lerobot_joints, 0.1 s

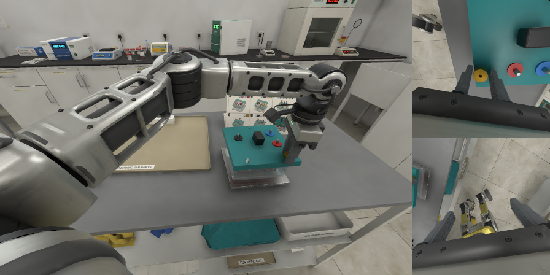R joints 140 57 -100 108 -53 111 -107, 330 -249 360, 0 0 -100, -29 -96 0, 110. L joints 97 7 -97 66 -81 88 168, 511 0 135, 0 0 -100, 94 33 0, 33. Torso joints 416. Base. Camera 114 43 452, 68 39 -62, 50 -86 0
{"right_j1.pos": 139.9, "right_j2.pos": 56.7, "right_j3.pos": -100.3, "right_j4.pos": 108.3, "right_j5.pos": -53.3, "right_j6.pos": 110.8, "right_j7.pos": -107.0, "right_grip.pos": 100, "left_j1.pos": 96.9, "left_j2.pos": 6.6, "left_j3.pos": -96.7, "left_j4.pos": 66.2, "left_j5.pos": -81.3, "left_j6.pos": 87.5, "left_j7.pos": 168.3, "left_grip.pos": 30, "t1.pos": 416.2, "forward.pos": 0.0, "left.pos": 0.0, "turn_left.pos": 0.0}

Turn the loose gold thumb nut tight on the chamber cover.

{"right_j1.pos": 139.9, "right_j2.pos": 56.7, "right_j3.pos": -100.3, "right_j4.pos": 108.3, "right_j5.pos": -53.3, "right_j6.pos": 110.8, "right_j7.pos": -107.0, "right_grip.pos": 100, "left_j1.pos": 96.7, "left_j2.pos": 6.6, "left_j3.pos": -96.4, "left_j4.pos": 66.2, "left_j5.pos": -81.5, "left_j6.pos": 87.7, "left_j7.pos": 162.2, "left_grip.pos": 30, "t1.pos": 416.2, "forward.pos": 0.0, "left.pos": 0.0, "turn_left.pos": 0.0}
